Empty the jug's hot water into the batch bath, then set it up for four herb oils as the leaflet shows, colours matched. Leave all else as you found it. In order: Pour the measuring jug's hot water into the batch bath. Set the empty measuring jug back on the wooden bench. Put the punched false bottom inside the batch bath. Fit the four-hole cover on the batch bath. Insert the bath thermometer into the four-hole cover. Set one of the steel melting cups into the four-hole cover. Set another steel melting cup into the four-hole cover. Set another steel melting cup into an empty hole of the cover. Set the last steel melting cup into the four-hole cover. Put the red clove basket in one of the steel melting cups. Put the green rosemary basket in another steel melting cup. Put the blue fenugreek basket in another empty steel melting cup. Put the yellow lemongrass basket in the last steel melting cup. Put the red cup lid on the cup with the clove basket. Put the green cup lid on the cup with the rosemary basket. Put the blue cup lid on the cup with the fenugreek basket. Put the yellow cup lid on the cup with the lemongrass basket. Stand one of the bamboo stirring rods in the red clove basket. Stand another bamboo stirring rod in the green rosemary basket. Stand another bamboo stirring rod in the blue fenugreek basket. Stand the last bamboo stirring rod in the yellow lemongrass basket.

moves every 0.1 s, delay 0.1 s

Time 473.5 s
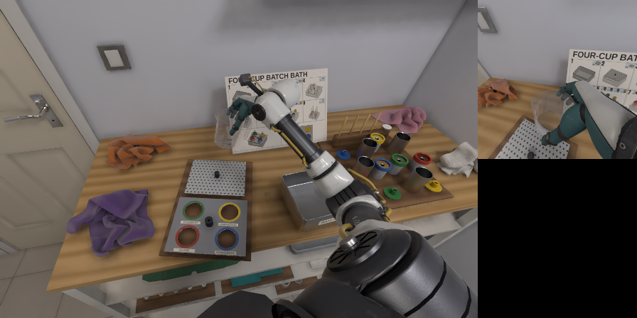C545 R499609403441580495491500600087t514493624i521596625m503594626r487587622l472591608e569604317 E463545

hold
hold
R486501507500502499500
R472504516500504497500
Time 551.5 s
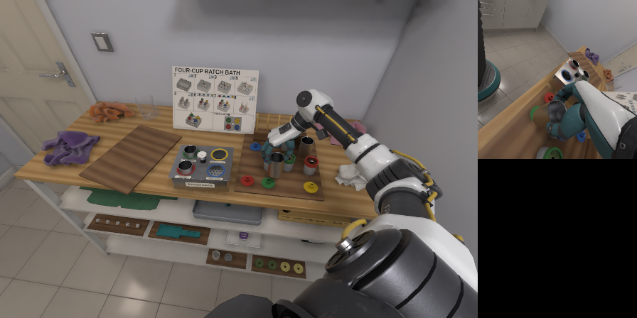C544 R534635389500600500400500491047t515516624i523577625m506578625r491540559l479539554e583590319 E463545

R437487501500503500500
R438487501500503500500r499501499l500501499
R438488500500504500500
R438488501501504500500
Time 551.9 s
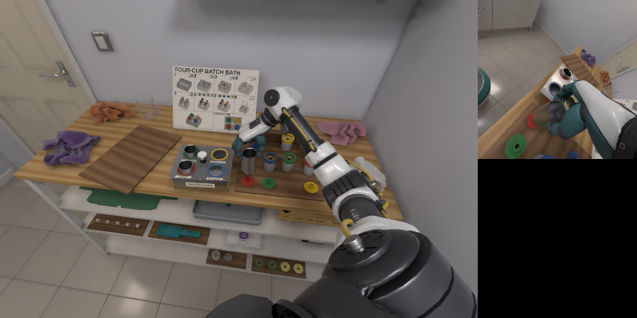C544 R511631390500600500400500495047t515516624i523577625m506578625r490541557l479540552e563602323 E463545

R443489500501503500500r500501499l500501499
R450490500501502501500
R465499500500502500500
R480506499
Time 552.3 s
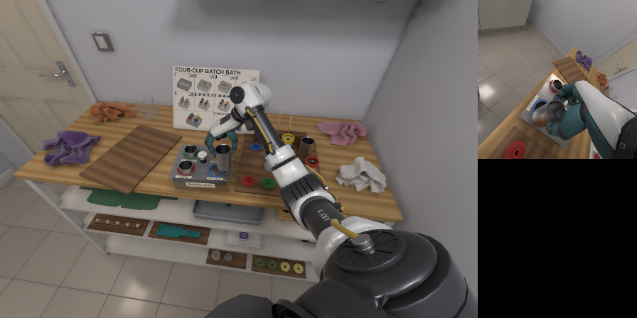C544 R488628391500600500400500499047t515516624i523577625m506578625r490542556l478542551e540606325 E463545

R492507499
hold
hold
hold
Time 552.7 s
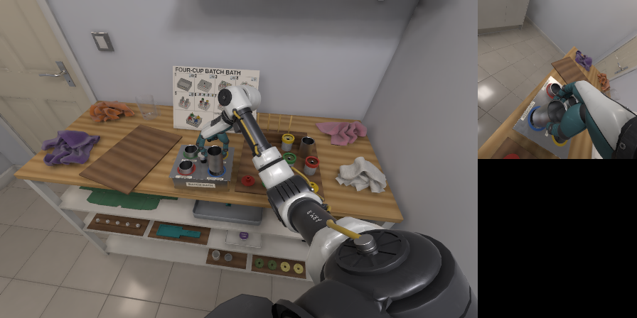C544 R483630391500600500400500501047t515516624i523577625m506578625r490542556l478542551e534607324 E463545

hold
R499498498
hold
hold
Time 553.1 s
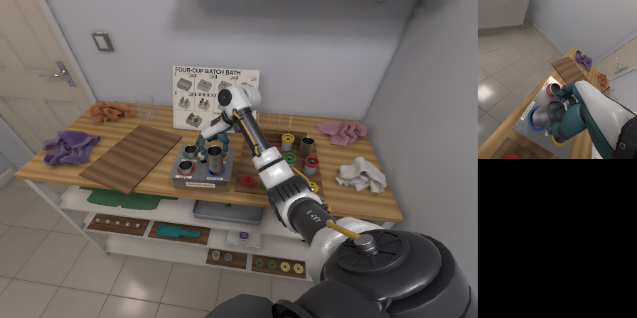C544 R483630391500600500400500500047t515516624i523577625m506578625r490542556l478542551e534607324 E463545

hold
hold
hold
R501497499
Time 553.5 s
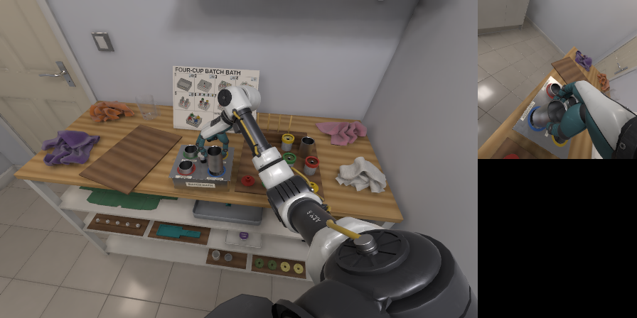C544 R483630391500600500400500500047t515516624i523577625m506578625r490542556l478542551e534607324 E463545

hold
hold
hold
R500503497501500501500
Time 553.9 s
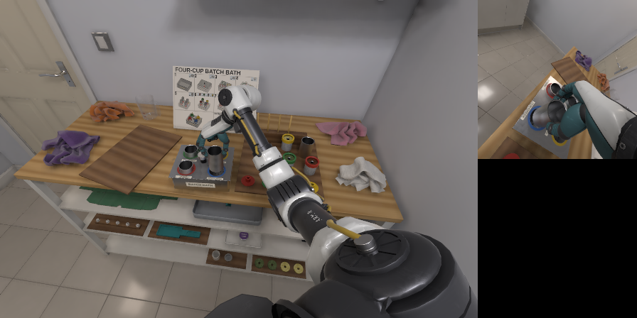C544 R483630391500600500400500500047t515516624i523577625m506578625r490542556l478542551e535607324 E463545

R500508497502500501500
R501512497
R500511498
R500516498
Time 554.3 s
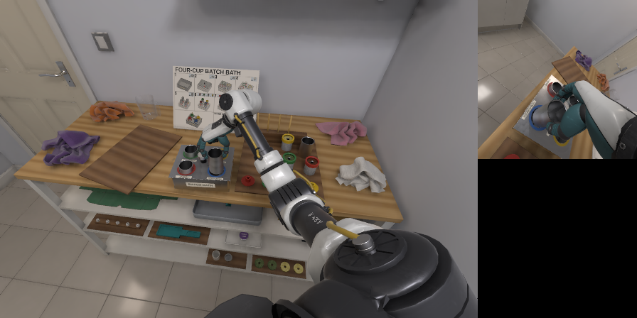C544 R483633391499600502400499500047t515516624i523577625m506578625r490542556l478542551e536608323 E463545

R499522498
R500527498
R500528498
R500523498
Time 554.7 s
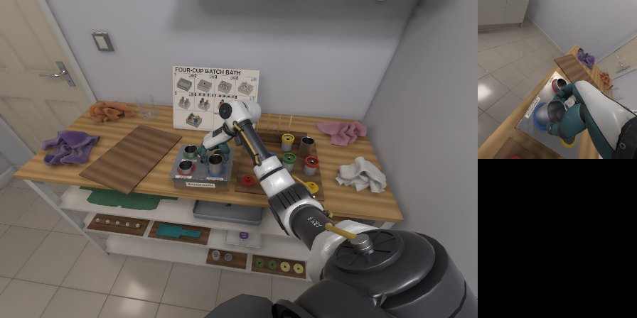C544 R483642391499600501400499500047t515516624i523577625m506578625r490542556l478542551e536611321 E463545

R499516499
R499507499
hold
R500498498t502520497m500489498
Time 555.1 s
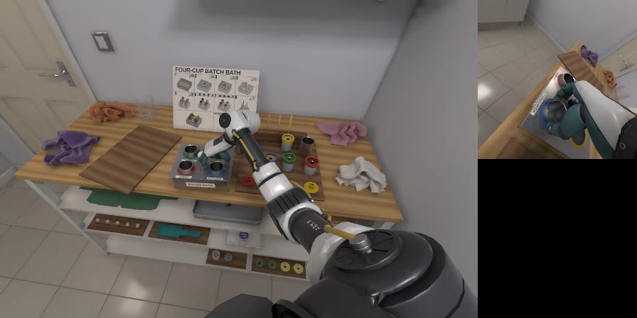C544 R483650391499600501400499500047t515516624i524577625m506578625r490542556l478542551e535612319 E463545

hold
hold
Rt501511499i500495500m500495499
Rt499500500i500501500m500501500
